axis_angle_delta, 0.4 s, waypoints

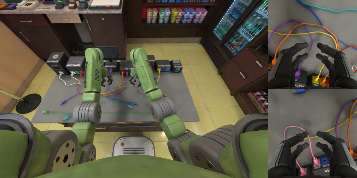R 533 -23 67, -2 0 -100, 34 94 0, 23, tips 19 -20 147, 18 19 146, -18 19 147, -18 -20 147. L 532 214 69, -2 -1 -100, -37 93 0, 23, tips 18 19 146, 18 -20 146, -18 -20 147, -18 19 147. Base. Head 0 58. Camera 103 1 672, 53 0 -85, 0 -100 0

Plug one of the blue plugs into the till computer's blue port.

right position: -4.1 1.3 0.4; rotation: 0.00 -0.01 -1.00 23.8; gripper: 2.4; thumb: 0.0 0.0 0.0; index: 0.0 0.0 0.0; middle: 0.0 0.1 0.0; ring: 0.0 -0.1 0.0
left position: -2.8 6.2 0.6; rotation: 0.01 -0.01 1.00 25.1; gripper: 2.4; thumb: 0.0 0.1 0.0; index: 0.0 0.0 0.0; middle: 0.0 0.0 0.0; ring: 0.0 0.0 0.0
base: 0.0 0.0 0.0
head: -0.2 -0.1
